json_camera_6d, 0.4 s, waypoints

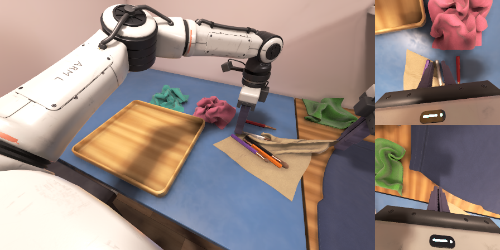R 451 57 455, 7 64 77, -42 72 -56, 2. L 183 7 544, 0 75 67, 43 -60 68, 26. Base. Head 32 42. Camera 398, 0 -74 -67
{"right": {"position": [0.451, 0.057, 0.455], "rotation": [0.906, 0.284, -0.313, -0.417, 0.717, -0.559], "gripper": 0.002}, "left": {"position": [0.183, 0.007, 0.544], "rotation": [-0.905, -0.286, 0.316, 0.426, -0.602, 0.676], "gripper": 0.026}, "base": [0.000, 0.000, 0.000], "head": [0.558, 0.733]}

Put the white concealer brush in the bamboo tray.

{"right": {"position": [0.451, 0.057, 0.455], "rotation": [0.906, 0.284, -0.313, -0.417, 0.717, -0.559], "gripper": 0.003}, "left": {"position": [0.183, 0.018, 0.553], "rotation": [-0.905, -0.286, 0.316, 0.426, -0.602, 0.675], "gripper": 0.026}, "base": [0.000, 0.000, 0.000], "head": [0.561, 0.733]}
